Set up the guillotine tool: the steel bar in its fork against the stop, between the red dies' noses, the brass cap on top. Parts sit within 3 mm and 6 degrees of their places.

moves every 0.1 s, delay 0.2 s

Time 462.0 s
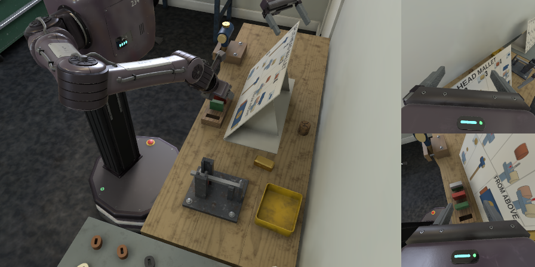C549 R518685460533576556586500449072e440603374 L577643488542545421411504455110e500647587

R498515523501491499500
R499512512500495500500
R499506504
hold
hold
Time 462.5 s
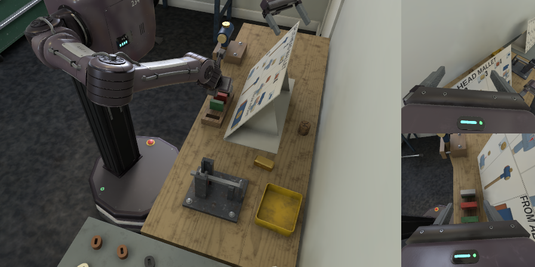C549 R518692473522575562594500466072e451608381 L577643488542545421411504455110e500647587

hold
hold
R501508504501500499500
R502517508
R501522508
R501522505e509511508
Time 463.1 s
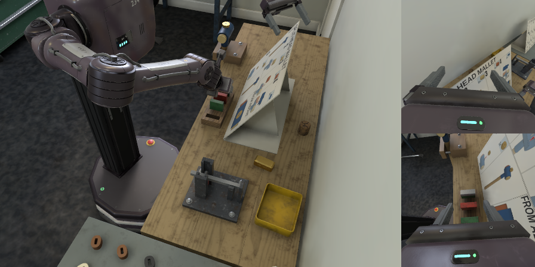C549 R518694473523574563594500466072e452610382 L577642488542545421411504455110e500647587

R499519502
R498515500
R498509500
hold
hold
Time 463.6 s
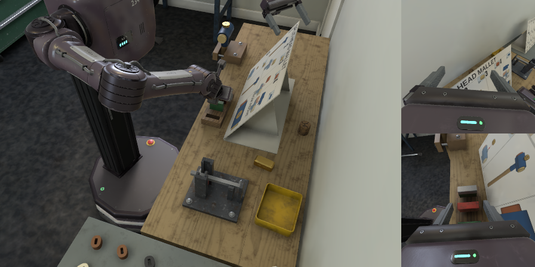C549 R519705476523574563594500466072e456616385 L577643488542545421411504455110e500647587

R499499499500501500466
hold
hold
hold
hold
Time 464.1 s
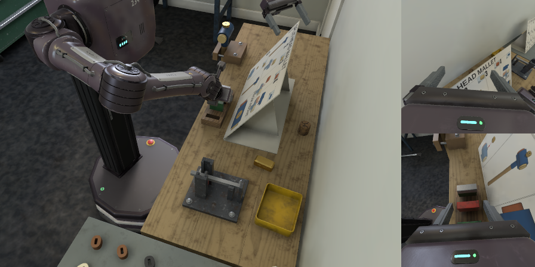C549 R519706476524574563594500465072e456617385 L577643488542545421411504455110e500647587

hold
hold
hold
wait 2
R499486500
R499471500
